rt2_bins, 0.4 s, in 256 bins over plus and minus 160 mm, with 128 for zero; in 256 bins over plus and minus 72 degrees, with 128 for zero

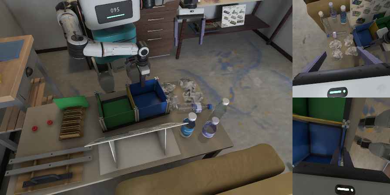R 398 48 866, 0 -1 -100, -99 10 0, 13. L 429 311 1109, 42 -12 -90, -29 -96 0, 128. Base. Camera 1044 -224 1616, -56 26 -79, 41 91 1

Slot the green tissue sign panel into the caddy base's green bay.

0 128 128 134 128 128 128 207 128 128 128 128 128 128 0 128 128 128
